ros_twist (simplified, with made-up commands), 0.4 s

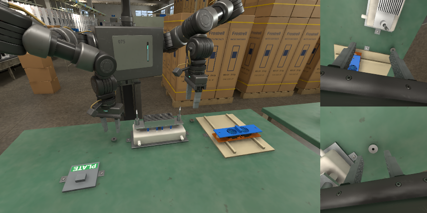R 370 -209 70, 0 0 -100, -58 -82 0, 44. L 496 112 193, -1 0 -100, -95 30 1, 72. Base. Camera 919 -282 472, -76 43 -48, 48 88 2

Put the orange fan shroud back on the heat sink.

right_twist: {linear: {x: 0.000, y: 0.000, z: 0.000}, angular: {x: 0.00, y: 0.00, z: 0.00}}
right_gripper: {position: 0.044}
left_twist: {linear: {x: 0.144, y: 0.238, z: -0.054}, angular: {x: 0.00, y: -0.01, z: 0.02}}
left_gripper: {position: 0.076}
cmd_vel: {linear: {x: 0.000, y: 0.000}, angular: {z: 0.000}}
